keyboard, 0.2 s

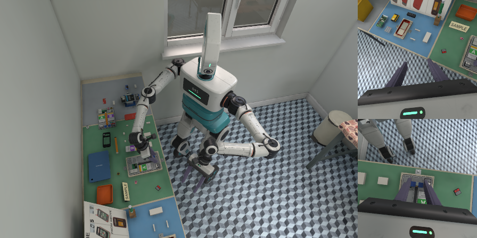R -92 1247 708, 35 93 9, 25 0 -97, 43. L 111 1140 488, -33 87 -38, -75 0 66, 70. Base. Camera 2122, 4 77 63, 100 -5 0

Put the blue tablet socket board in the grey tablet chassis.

R> f3 q1 x3
